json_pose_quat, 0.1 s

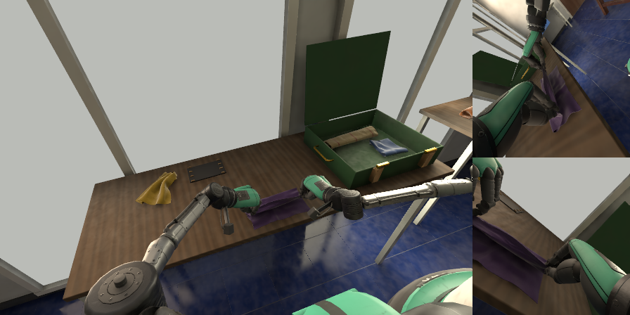R 519 -53 58, 42 3 -91, 90 7 42, 0, tips 16 43 124, 22 51 126, 3 47 124, -13 47 121, -28 49 109. L 517 151 56, 25 -14 -96, 1 99 -15, 0, tips 13 -44 124, 23 -49 125, 3 -51 127, -12 -47 121, -28 -49 109. Base. Camera 56 294 700, 75 -18 -63, -29 -95 -8
{"right": {"position": [0.519, -0.053, 0.058], "rotation": [0.147, 0.662, 0.718, 0.157], "gripper": 0.000, "thumb": [0.016, 0.043, 0.124], "index": [0.022, 0.051, 0.126], "middle": [0.003, 0.047, 0.124], "ring": [-0.013, 0.047, 0.121], "little": [-0.028, 0.049, 0.109]}, "left": {"position": [0.517, 0.151, 0.056], "rotation": [0.126, -0.006, 0.989, -0.073], "gripper": 0.000, "thumb": [0.013, -0.044, 0.124], "index": [0.023, -0.049, 0.125], "middle": [0.003, -0.051, 0.127], "ring": [-0.012, -0.047, 0.121], "little": [-0.028, -0.049, 0.109]}, "base": [0.000, 0.000, 0.000]}

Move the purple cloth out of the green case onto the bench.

{"right": {"position": [0.509, -0.054, 0.048], "rotation": [0.158, 0.659, 0.716, 0.165], "thumb": [0.019, 0.071, 0.110], "index": [0.019, 0.034, 0.118], "middle": [0.005, 0.041, 0.121]}, "left": {"position": [0.508, 0.153, 0.046], "rotation": [0.138, -0.005, 0.988, -0.070], "thumb": [0.019, -0.072, 0.110], "index": [0.019, -0.032, 0.118], "middle": [0.005, -0.041, 0.121]}}
